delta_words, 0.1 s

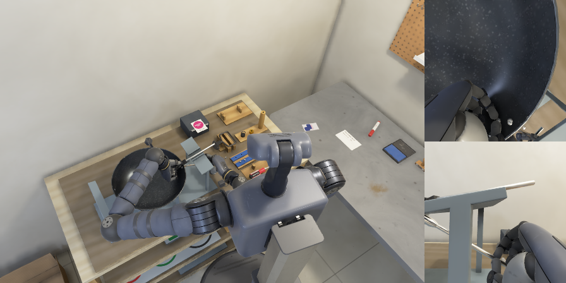R -20 1385 958, -77 56 31, -11 -59 80, 0, tips 18 42 105, 19 56 107, 7 45 63, -11 43 56, -22 42 51. L -118 1312 887, 73 52 44, 48 -85 21, 0, tips 17 -35 106, 20 -53 107, 7 -44 64, -10 -41 57, -21 -41 52. Base. Camera 1478, 1 78 62, 100 -2 0

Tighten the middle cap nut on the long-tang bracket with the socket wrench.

R right 0 tipaway 0t505523484i509470469r501499499l500500500 L right 1t501492496i501505498m500499499r500500500l500499499 B500500500
